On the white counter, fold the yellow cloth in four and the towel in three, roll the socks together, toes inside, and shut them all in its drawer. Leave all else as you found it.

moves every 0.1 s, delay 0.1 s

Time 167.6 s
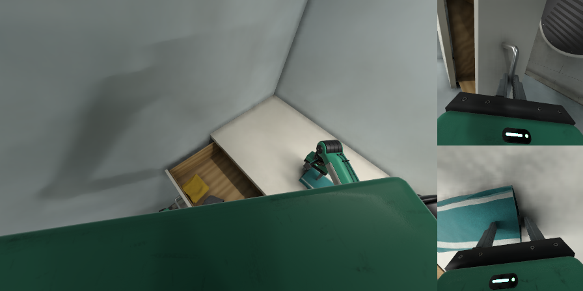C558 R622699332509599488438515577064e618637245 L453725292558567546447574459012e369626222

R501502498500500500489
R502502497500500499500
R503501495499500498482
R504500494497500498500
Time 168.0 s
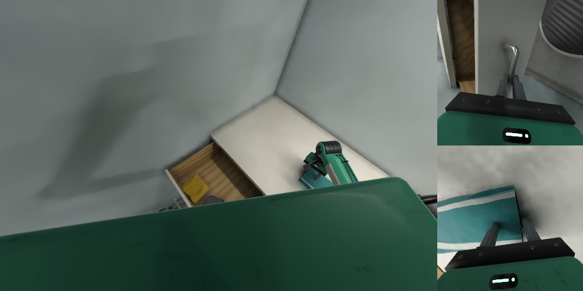C558 R622700331510599488438515577053e617637245 L453725292558567546447574459012e369626222

R504500494496500498490
R504501494496500497500
R504501494495500496490
R505500494493500494490
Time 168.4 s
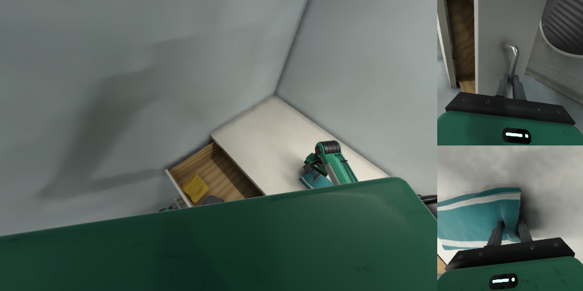C558 R624700329514598483439522576033e618637246 L453725292558567546447574459012e369626222

R505500495492500493490
R504500495494500496490
R504500495498500498490
R503501495
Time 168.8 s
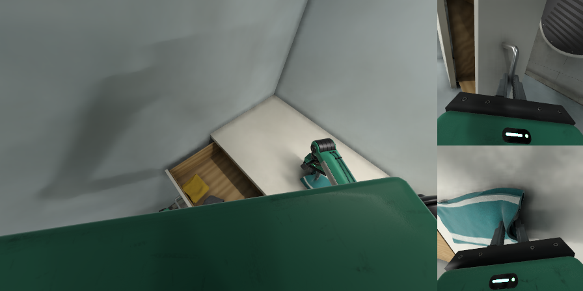C558 R625700327521594474441534573023e619637249 L454725292558567546447574459012e370626222

hold
R502501498499500500493
R501501498499500500493
R501501498500500500493
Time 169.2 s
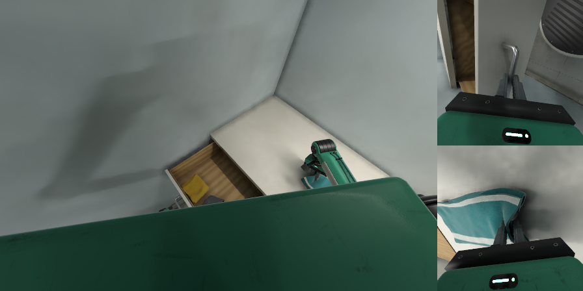C558 R626700327522594474441534573013e619636249 L454725292558567546447574459012e369626222

R501501498500500500495
R500501499500500500495
R500501499500500500495
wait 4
R498494500501500501500
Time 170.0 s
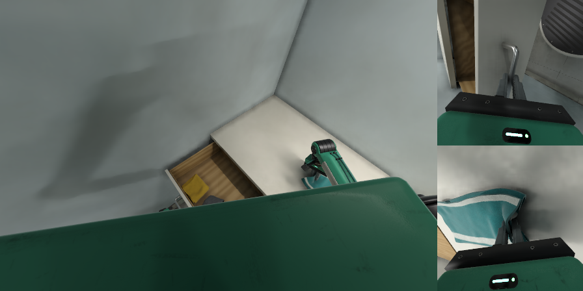C558 R626700326522594473441535573010e619636249 L454725292558567546447574459012e369626222

R496486502
R493473504502501502500
R489461507504501503500
R484455509504501504500e504497504
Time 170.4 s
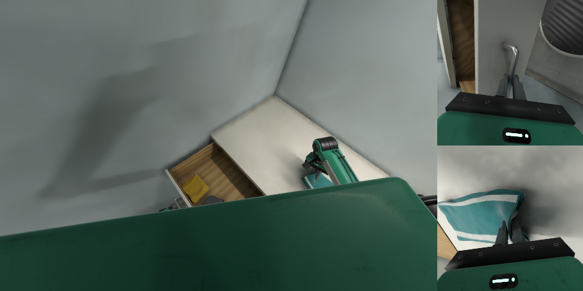C558 R624694327520595475441532574010e620636248 L453725292558567546447574459012e369626222

R480454511504501504500e514489510
R477456514505501504500e524480515
R473459515505501504500e527476520
R470460516505500505500e526475524
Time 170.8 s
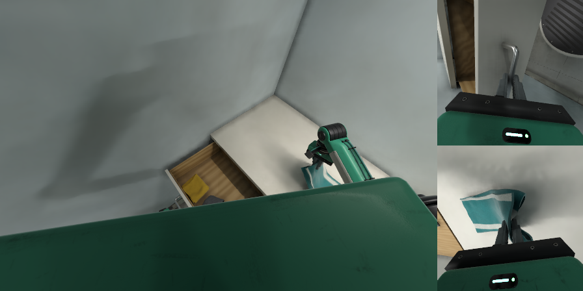C558 R616675333515597482440524576010e626631252 L454725292558567546447574459012e369626222

R468462516505500505500e523475527
R467463516505501505500e519474529
R465463515505501505500e517473530
R462465512505500505500e514474530
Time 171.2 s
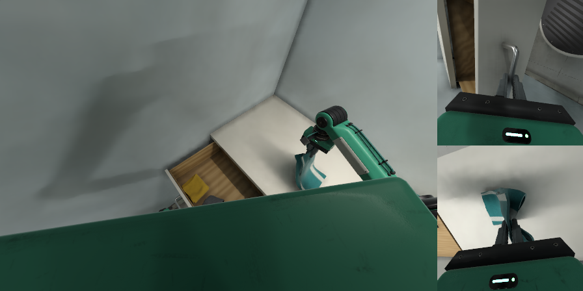C558 R602658340509599489439515578010e636620263 L453725292558567546447574459012e369626222

R459469508505500505500e509477530
R455475503505500505500e506480528
R452480498505500504500e502483527
R450486492504500504500e499486526
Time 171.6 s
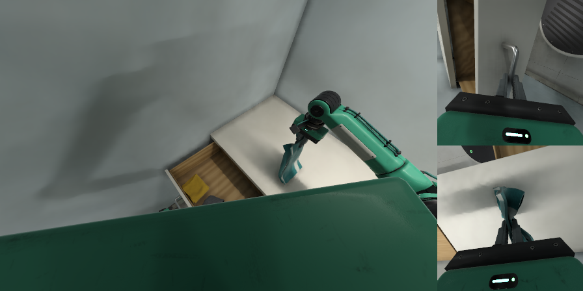C558 R584645343504600496438506578010e640610276 L453725292558567546447574459012e369626222

R449491488504500504500e496490526
R449495485503500504500e491495526
R450496484503500504500e483505524
R450497483503500504500e479509524
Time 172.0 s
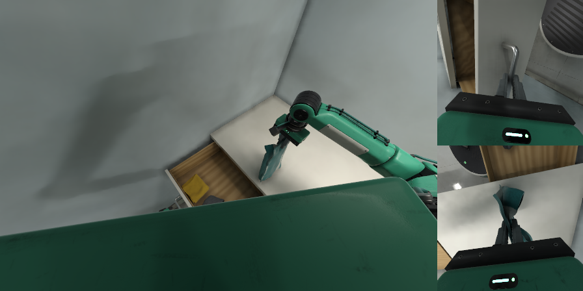C558 R563641339500600501438499578009e638606287 L454725292558567546447574459012e369626222

R450498483503500503500e477507528
R452500482e474507529
R454505479e472507527
R459512474499500500500e471511521
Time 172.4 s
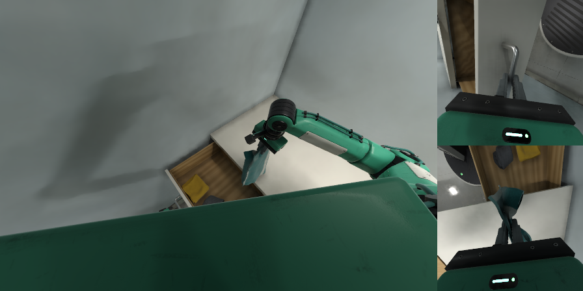C558 R541641331497600505438494578009e628609299 L454725292558567546447574459012e369626222

R466520470498500499500e473510517
R477529469496500497500e479512508
R488536471494500496500e485516497
R499540475493500495500e493516489
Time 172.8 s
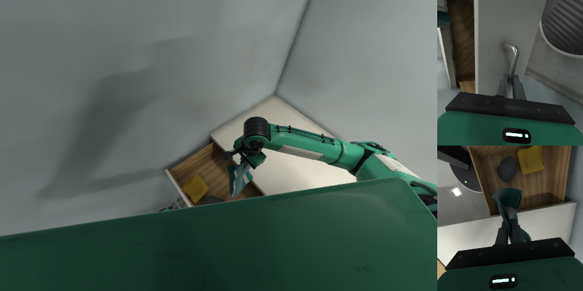C558 R527650320500600501438499579009e617614306 L454725292558567546447574459012e370626221

R507539480493500495500e500512487
R508529486495500497500e502507490
R506518491497500498500
R503507496
